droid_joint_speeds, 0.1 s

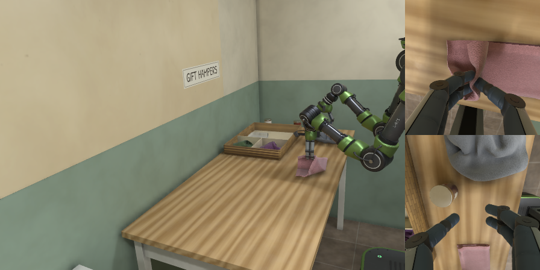R joints 27 9 121 21 -92 157, 504 -389 918, 5 1 -100, -100 -7 -5, 42, tips 0 -30 145, 12 29 147, -12 29 147. L joints -21 15 106 31 -103 126, 503 17 870, 0 11 -99, 5 -99 -11, 0, tips 0 11 145, 12 -3 147, -12 -4 147. Torso joints 568. Base. Camera 215 1605 1500, 47 -83 -29, -88 -47 -8

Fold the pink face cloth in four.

[0.00, 0.00, 0.00, 0.00, 0.00, 0.00, 0.67, 0.000, 0.000, 0.000, 0.000, 0.000, 0.000, 0.000, 0.000, 0.000, 0.30, -0.18, 0.02, 0.36, 0.14, -0.25, 1.00, 0.000, 0.000, 0.000, 0.000, 0.000, 0.000, 0.000, 0.000, 0.000, 0.000, 0.000, 0.000, 0.00]
